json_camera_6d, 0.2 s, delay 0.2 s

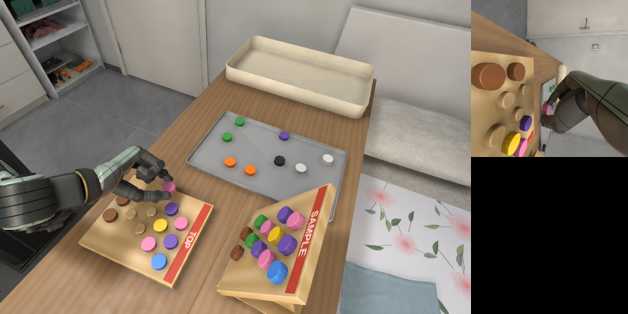R -165 68 591, 74 39 55, -5 -78 62, 13, tips 20 34 148, 21 78 149, 8 54 76, -13 52 67. Base. Camera 574, 5 -65 -76
{"arm": {"position": [-0.165, 0.068, 0.591], "rotation": [-0.671, 0.485, 0.560, -0.051, -0.784, 0.618], "gripper": 0.013, "thumb": [0.020, 0.034, 0.148], "index": [0.021, 0.078, 0.149], "middle": [0.008, 0.054, 0.076], "ring": [-0.013, 0.052, 0.067]}, "base": [0.000, 0.000, 0.000]}

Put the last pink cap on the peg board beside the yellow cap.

{"arm": {"position": [-0.202, 0.108, 0.574], "rotation": [-0.676, 0.508, 0.533, -0.099, -0.780, 0.618], "gripper": 0.000, "thumb": [0.021, 0.046, 0.145], "index": [0.023, 0.066, 0.146], "middle": [0.008, 0.054, 0.076], "ring": [-0.013, 0.052, 0.067]}, "base": [0.000, 0.000, 0.000]}
